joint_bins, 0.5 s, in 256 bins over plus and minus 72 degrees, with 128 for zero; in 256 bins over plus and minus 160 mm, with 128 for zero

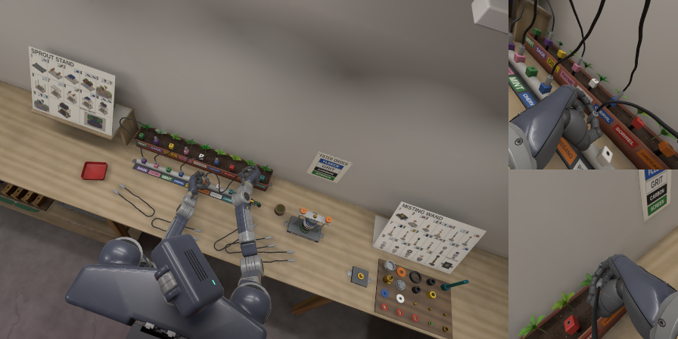R joints -5 41 -27 55 -32 -36 123, 751 -29 144, 69 55 -48, 64 -77 5, 0, tips 17 40 106, 20 49 107, 6 45 62, -10 43 55, -22 42 50. L joints -35 13 34 77 -33 -13 102, 648 147 87, 78 -53 -34, -57 -82 -5, 3, tips 18 -34 107, 18 -57 108, 7 -45 62, -10 -43 56, -22 -42 50. Torso joints 568. Base. Camera -73 -116 1471, 53 3 -85, 29 -94 15

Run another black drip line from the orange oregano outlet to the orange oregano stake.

142 118 124 153 158 122 96 1 128 128 128 128 128 128 128 128 128 128 128 128 128 128 128 132 124 114 144 147 128 112 0 128 128 128 128 128 128 128 128 128 128 128 128 128 128 128 128 128 128 128
